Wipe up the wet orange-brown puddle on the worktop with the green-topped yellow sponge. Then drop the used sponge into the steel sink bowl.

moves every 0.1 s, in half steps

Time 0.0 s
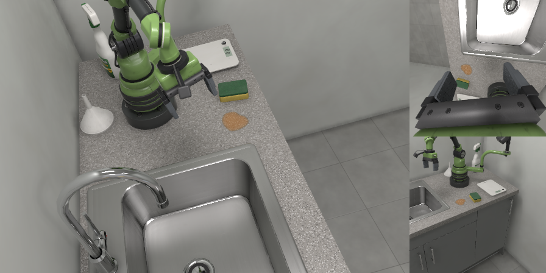C547 R465660423520598493411515458094

hold
R502500501
R507502505503496499500
R514506514504492495500
R524512525507486492500
R535518536511480489500
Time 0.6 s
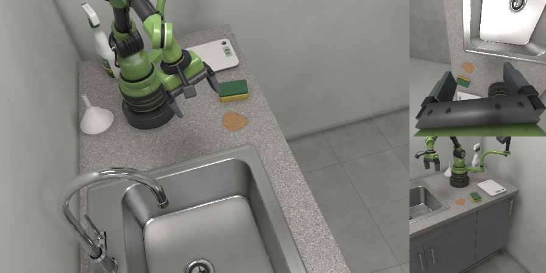C547 R468661426523597497414519453094

R548520548514474486500
R556524558518468482500
R564524570521464476500
R571524581522460472500
R575522591524458469500
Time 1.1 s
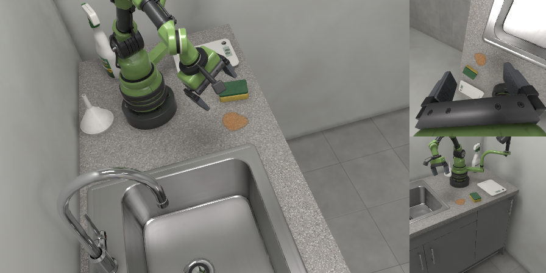C547 R481666440536592517432538438094

R577520598523458466500
R576518605524460462500
R576518609524462458500
R573514612521464454500
R569514610519468454500
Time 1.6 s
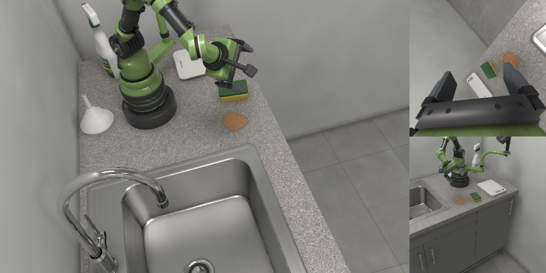C547 R496670460550576541463562431094

R564512608514474454500
R559516604511480457500
R551518597506484459500
R544524589501490461500
R537530580495496465500
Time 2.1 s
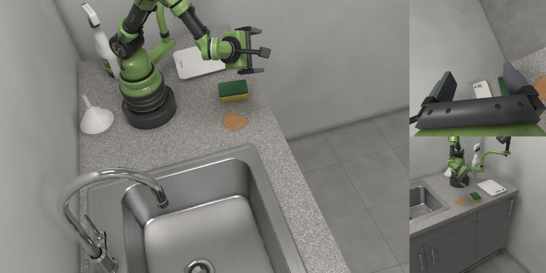C547 R508674482563555555495573432094

R527538572490500472500
R517546563483502478500
R506554554476504484500
R496560548471504491500
R486564540467504497500
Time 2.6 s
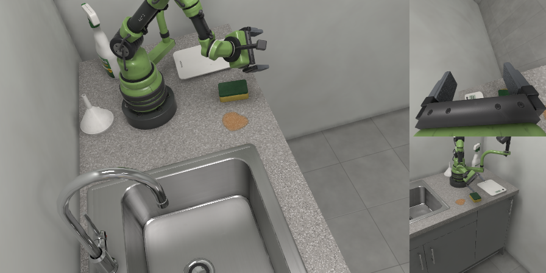C547 R511685496572552546505562422094

R476566531462502502500
R469568524459500505500
R461566516458498509500
R454562512458498513500
R450558506459496516500
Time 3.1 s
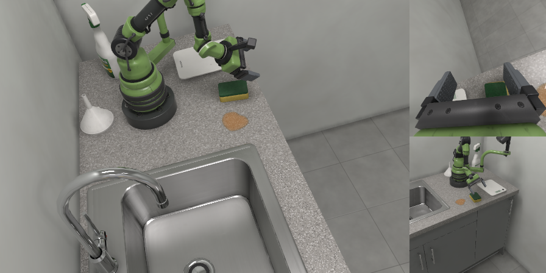C547 R504699501569566528503537407094

R450552501461494516500
R449548499463492517500
R452540496465492516500
R457532495471492514500
R462526493475492514500
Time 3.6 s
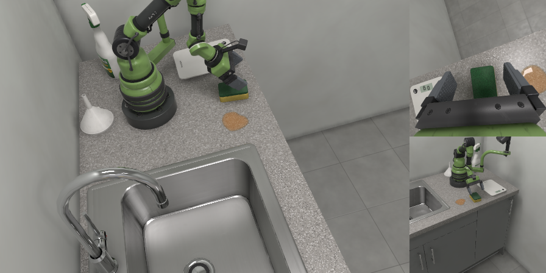C547 R494708500560579513505512401094

R468520493480494511500
R476514495485494509500
R484510498489496506500
hold
hold
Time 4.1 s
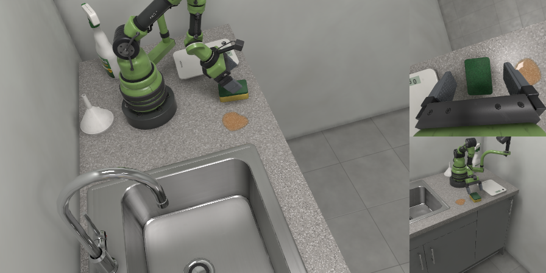C547 R490710499555583507508503400094

R500500500
hold
hold
R504516502
R505534504
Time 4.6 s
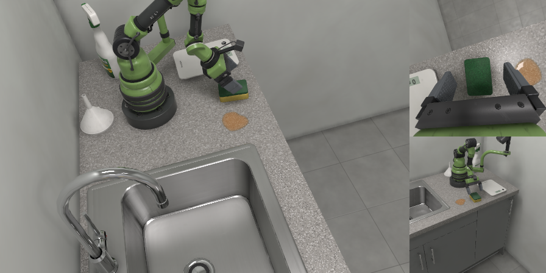C547 R490711499555583507508503400094

R506548507
R507552509
R508550507
R506546507
R505532504502498501500
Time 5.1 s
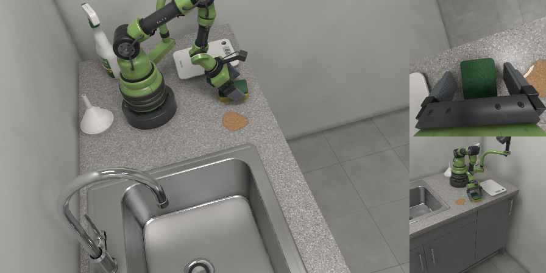C547 R492722501555583507508503400094

R501516503
hold
R500500500500500500460
R500500500500500500460
R500500500500500500463
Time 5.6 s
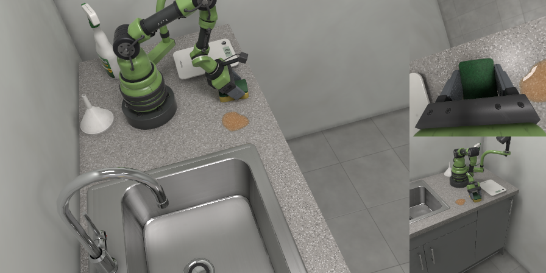C547 R492723501555583508509504400061

hold
hold
hold
hold
hold
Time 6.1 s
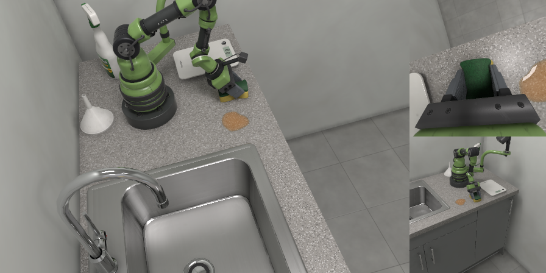C547 R492723501555583508509504400047

R502484494
R508470486500502500500
R520468467500506500500
R529478449500510500500
R536492439500510500500
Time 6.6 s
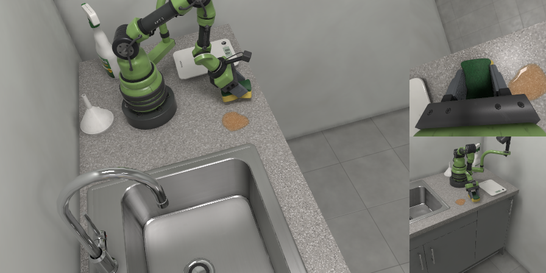C547 R495719495555583506505504400047

R532502442498510499500
R521506459
hold
hold
hold
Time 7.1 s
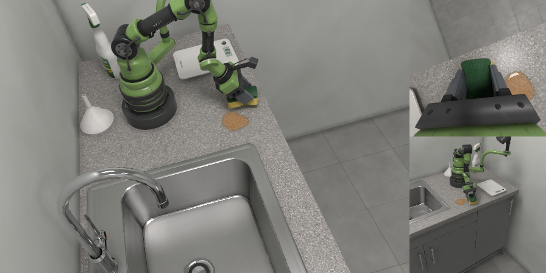C547 R499719489556583504502503400047

hold
R494514493500502500500
R490526483500506500500
R484532465500512500500
R483526452500518500500
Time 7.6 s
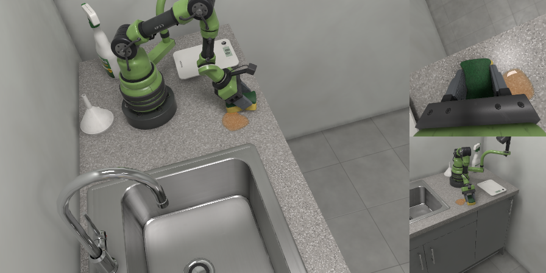C547 R497723485556583502498503400047

R481516436500524500500
R480510423499530502500
R477506413499532502500
R474506411499534502500
R471504413499534502500
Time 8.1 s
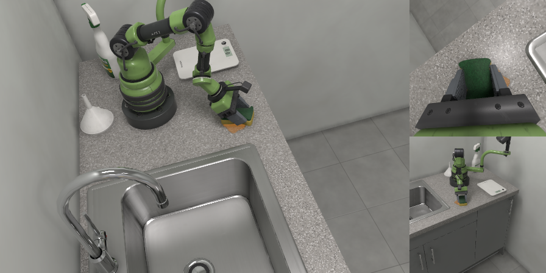C547 R492724469555583490477504403047

R468504415499534502500
R467504426499530502500
R469504444497524501500
R481504484497508501500
R495504522497494501500
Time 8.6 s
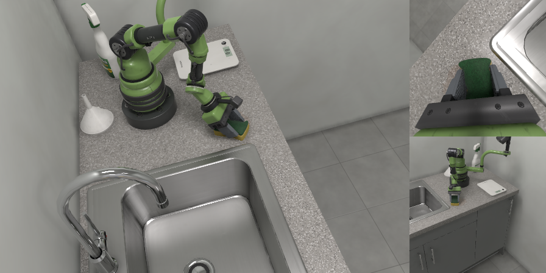C547 R487724458553583481462504408047

R512504555499480502500
R522504574499472502500
R526504584500466500500
R527504587502466501500
R524504585502466501500
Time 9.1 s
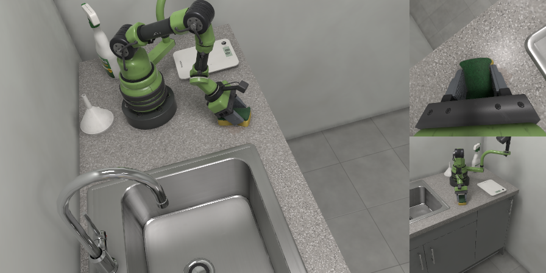C547 R491724473555583492481503402047

R518502578502470501500
R502502548502482501500
R488502514502496501500
R479504472502512501500
R475504440500524500500
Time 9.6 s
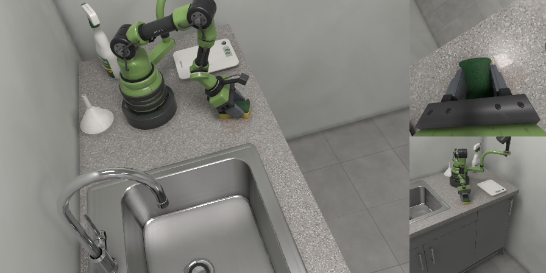C547 R491724478555583495486504401047

R472504421500532500500
R470504414500534500500
R468504415499536502500
R468500415499534502500
R474490420499532502500
